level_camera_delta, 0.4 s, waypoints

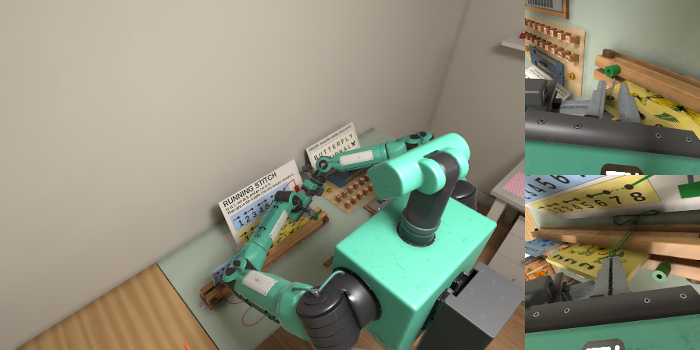R 123 1139 1067, -47 79 -40, 61 61 51, 2. L 142 1137 1029, 48 79 39, -60 62 -50, 19. Base. Camera 1279, -3 66 75, 100 5 0

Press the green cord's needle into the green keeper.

R501499498500500500498 L501502501500500500500 B500500500
